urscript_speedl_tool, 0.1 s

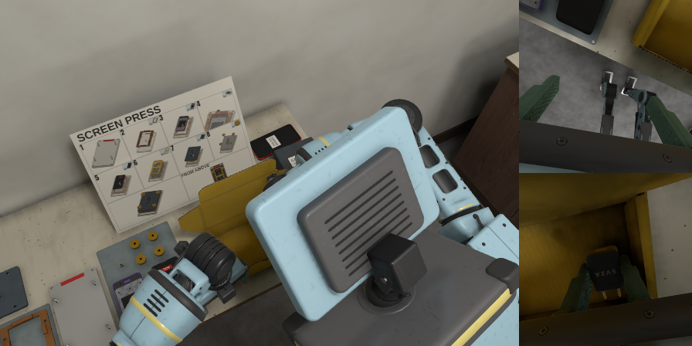R 27 1110 537, -4 99 9, 89 0 45, 35. L -102 995 324, 0 100 0, 78 0 62, 110. Base. Camera 1148, -2 84 54, 100 2 0

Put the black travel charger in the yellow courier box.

speedl(in_tool([-0.007, -0.001, 0.045, 0.00, 0.00, 0.00]), a=5) # right
rq_move(200) # right
speedl(in_tool([0.000, 0.000, 0.000, 0.00, 0.00, 0.00]), a=5) # left
rq_move(0) # left
set_base([0.000, 0.000, 0.00])
